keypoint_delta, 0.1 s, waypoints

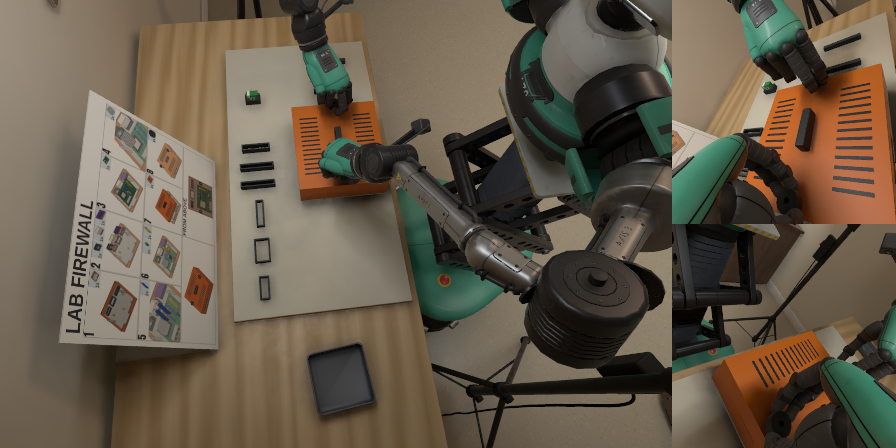R 23 756 607, -1 100 -1, 59 0 -80, 17, tips 16 30 124, 23 62 125, 6 62 124, -10 42 56, -22 42 51. L 46 755 425, 1 100 1, 71 0 -71, 17, tips 16 -30 124, 24 -61 125, 5 -63 126, -10 -42 56, -22 -42 51. Base. Camera 850, 3 92 38, 100 -4 0

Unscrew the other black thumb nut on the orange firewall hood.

R501501497503499486497499520t499515495i499492498m501495499r500501500l501500500 L500499499493500515505500482t500487496i499506497m500510496r500500500l501501501 B500500500
